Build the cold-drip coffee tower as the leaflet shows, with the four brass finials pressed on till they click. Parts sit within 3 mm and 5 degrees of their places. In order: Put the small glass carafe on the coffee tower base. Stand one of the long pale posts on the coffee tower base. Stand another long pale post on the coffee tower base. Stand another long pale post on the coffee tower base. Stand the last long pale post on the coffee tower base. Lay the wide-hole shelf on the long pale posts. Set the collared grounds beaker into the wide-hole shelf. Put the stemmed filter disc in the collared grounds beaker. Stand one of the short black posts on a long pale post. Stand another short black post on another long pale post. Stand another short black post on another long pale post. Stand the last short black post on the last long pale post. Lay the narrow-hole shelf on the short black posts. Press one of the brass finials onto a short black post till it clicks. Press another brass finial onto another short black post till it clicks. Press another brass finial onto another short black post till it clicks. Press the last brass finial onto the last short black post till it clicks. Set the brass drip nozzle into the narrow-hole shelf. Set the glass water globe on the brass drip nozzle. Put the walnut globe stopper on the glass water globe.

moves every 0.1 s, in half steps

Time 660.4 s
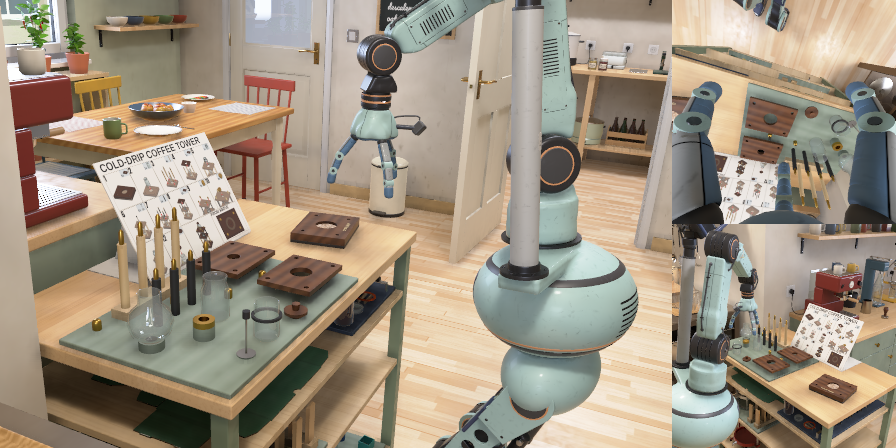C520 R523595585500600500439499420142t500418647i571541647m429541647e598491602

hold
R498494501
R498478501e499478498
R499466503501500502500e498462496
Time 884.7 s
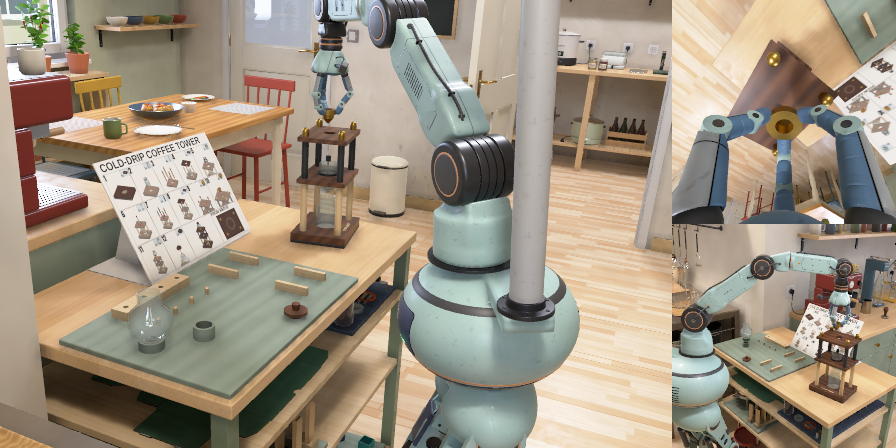C520 R499578691500600499401500514033t500476646i521513646m479512646e534519612

R508520529501506502500
R505518512501504502500
R501512502
R499506498
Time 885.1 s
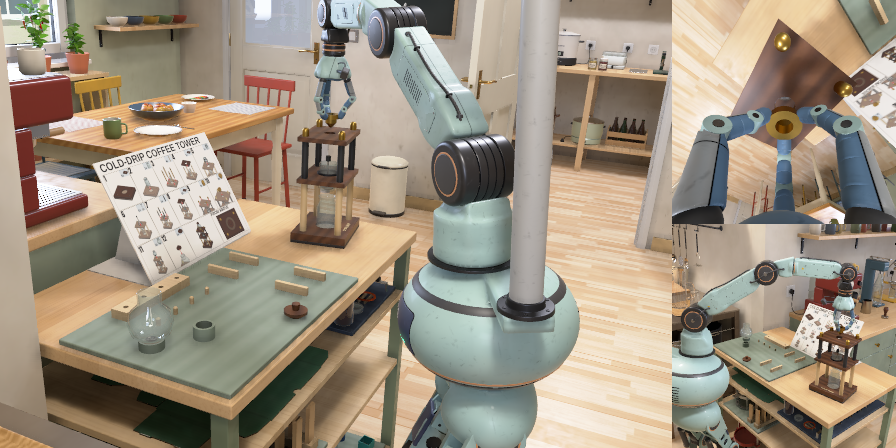C520 R500581695500600500402500518033t500476646i521513646m479512646e534523615

R499502498
R500500500
hold
hold
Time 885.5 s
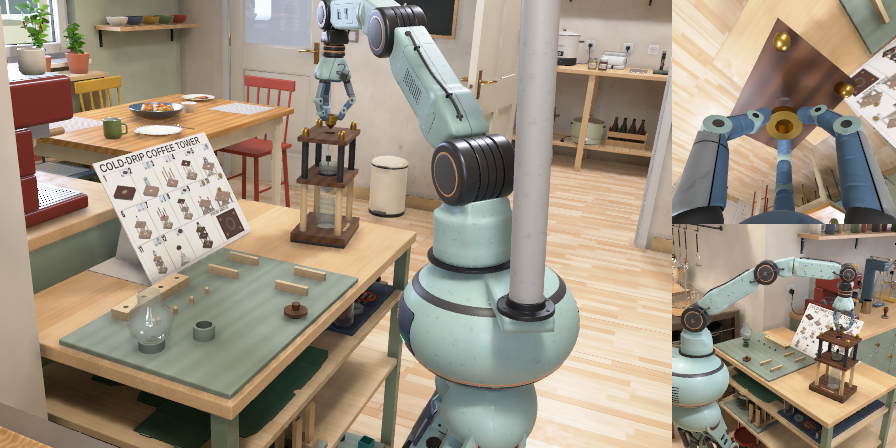C520 R500582695500600500402500518033t500476646i521513646m479512646e534523615

R499508498
R500516497
R502518499
R500518500
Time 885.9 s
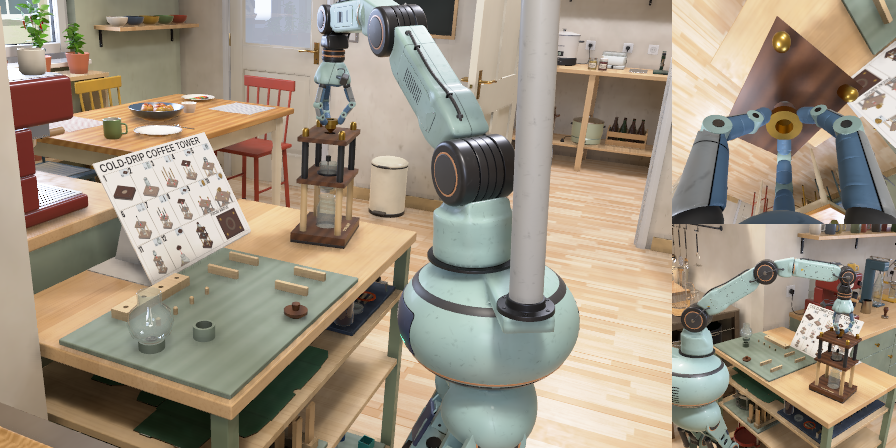C520 R500585695500600500402500518033t500476646i521513646m479512646e534522614

R500522500
R500524500
R502520499
R500514500i467484479
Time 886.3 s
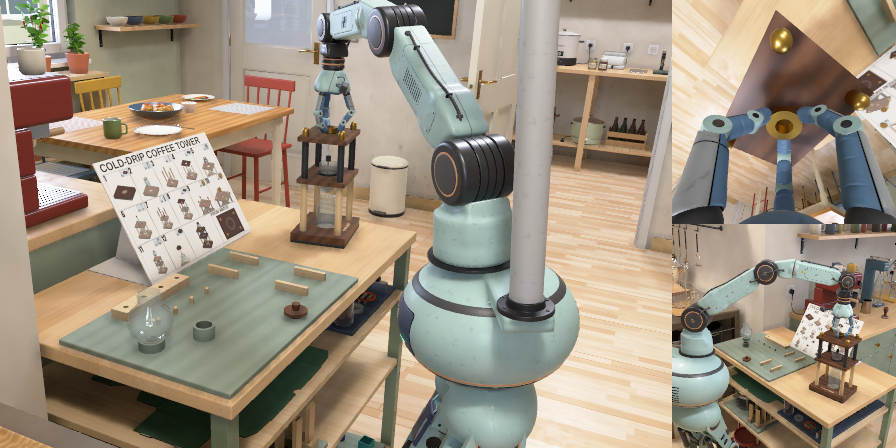C520 R500590695500600500402500518033t500476646i521513646m479512646e534522614

hold
R499502498
hold
hold
R500502500t500519492i474487486m527485484
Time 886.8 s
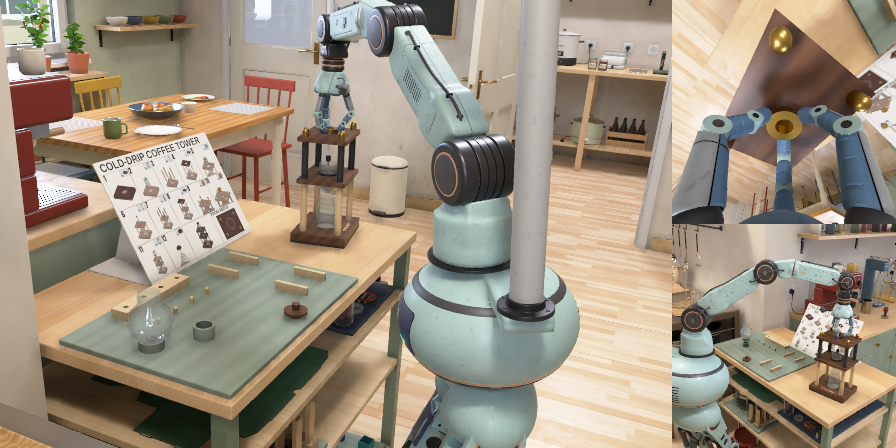C520 R500591695500600500402500518033t500476646i521513646m479512646e534522614

Rt500507498i491495497m510494496
Rt500499500i501500500m499500500
Rt500497500i502502500m498501500
Rt500496499i504503500m496502500
